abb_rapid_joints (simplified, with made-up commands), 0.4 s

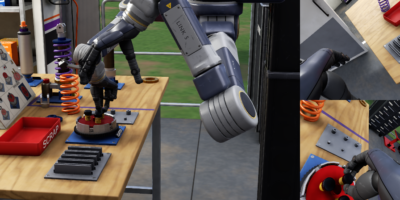R joints 12 83 -108 76 79 -107 166, 464 -136 88, 0 0 -100, -17 -99 0, 17, tips 11 30 124, 25 62 125, 6 64 126, -10 41 58, -21 40 53. L joints -85 -66 144 127 86 -111 15, 305 370 328, 0 0 -100, -100 0 0, 96, tips 15 12 123, 21 -106 124, 4 -106 125, -13 -107 122, -28 -104 102. Torso joints 564. Base. Camera 61 1433 603, 14 -95 -29, -99 -15 -1
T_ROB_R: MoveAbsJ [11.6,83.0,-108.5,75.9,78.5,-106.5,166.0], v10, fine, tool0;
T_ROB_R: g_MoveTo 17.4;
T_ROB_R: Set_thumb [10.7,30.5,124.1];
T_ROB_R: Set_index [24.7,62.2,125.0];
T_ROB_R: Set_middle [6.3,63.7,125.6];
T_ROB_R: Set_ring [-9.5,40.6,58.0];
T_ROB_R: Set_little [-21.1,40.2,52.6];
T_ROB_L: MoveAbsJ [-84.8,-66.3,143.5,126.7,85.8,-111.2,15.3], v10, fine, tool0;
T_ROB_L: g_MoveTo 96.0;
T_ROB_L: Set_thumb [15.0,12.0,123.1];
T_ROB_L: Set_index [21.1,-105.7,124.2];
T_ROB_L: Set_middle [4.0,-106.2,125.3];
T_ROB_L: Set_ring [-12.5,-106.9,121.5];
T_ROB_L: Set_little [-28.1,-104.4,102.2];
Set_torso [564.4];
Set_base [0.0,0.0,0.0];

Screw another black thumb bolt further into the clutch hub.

T_ROB_R: MoveAbsJ [12.6,84.9,-111.3,81.8,74.5,-103.2,159.4], v60, fine, tool0;
T_ROB_R: g_MoveTo 29.3;
T_ROB_R: Set_thumb [13.2,23.9,124.1];
T_ROB_R: Set_index [24.7,70.0,125.0];
T_ROB_R: Set_middle [6.1,70.4,125.5];
T_ROB_R: Set_ring [-9.5,40.6,60.8];
T_ROB_R: Set_little [-21.6,40.2,55.2];
